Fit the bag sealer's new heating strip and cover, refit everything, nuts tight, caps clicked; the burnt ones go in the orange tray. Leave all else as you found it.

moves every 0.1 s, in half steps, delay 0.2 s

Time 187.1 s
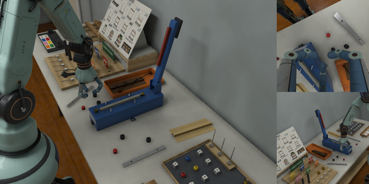C539 R439691482501600499554500584029t500478633i519511633m480511633e421554443

R484568506502548501500
R493544503502526501500
R498522499502512501500
hold
hold
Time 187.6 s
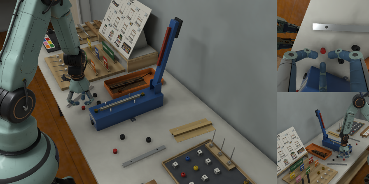C539 R432707485500600500586500550029t500478633i519512633m480511633e426562456

hold
R500510500
R500522500
R501528503
R501528503
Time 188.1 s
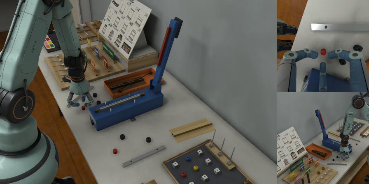C539 R432709485500600500587500550029t500478633i519512633m480511633e427564458

R500526500
R498522499
hold
R500504500
hold
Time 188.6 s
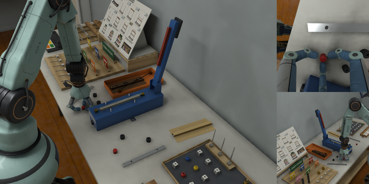C539 R432716485500600500587500550029t500478633i519512633m480511633e429568463

Rt500505500i496497500m505497500
hold
Rt500505500i496497500
Rt500504500i496497500m505497500
Rt500503500i496498500m505497500
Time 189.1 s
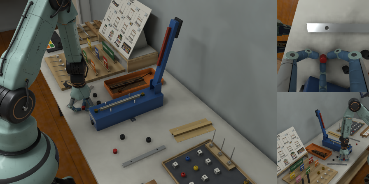C539 R432716485500600500587500550021t500482633i516509633m484509633e429568463

Rt500503500i495498500m505497500
Rt500500499i498499498m502499498
Rt500503497i495497496m505497496
Rt500505495i492495493m508495493
Rt500506496i491495494m509495494
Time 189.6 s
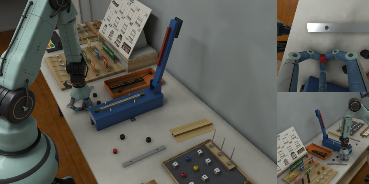C539 R432716485500600500587500550015t500484633i514507633m487507633e429568463

Ri492496495
Rm508497495
hold
hold
R500482500
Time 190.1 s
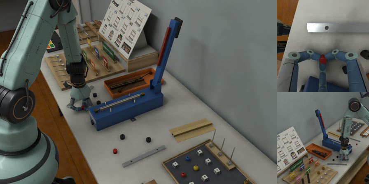C539 R432716485500600500587500550012t500485631i513507631m489506632e429568463

R500464500
R499446497
R501432496
R510414490
R518408478
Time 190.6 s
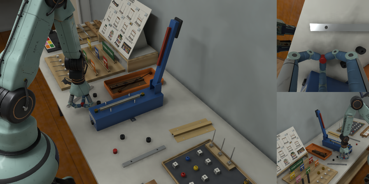C539 R432707485500600500587500550012t500485631i513507632m489506632e425560454

R533416459
R549436444
R562464431
R567490424
R561508428
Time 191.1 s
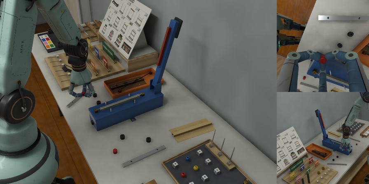C539 R441686475500600501587500550012t500485631i513507632m489506632e419549432

R554518440
R532526464
R513528485
R503518495
hold
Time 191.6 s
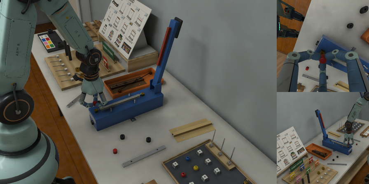C539 R453690460500600501587500550012t500485631i513507632m489506632e424550430

hold
hold
R501502503
R502506501
R500510500
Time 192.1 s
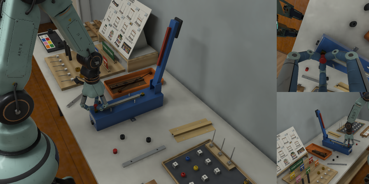C539 R453691459500600500587500550012t500485631i513507632m489506632e425551431

R500510500
R500508500
R500508500i492495495m507496496
R500508500
R500510500
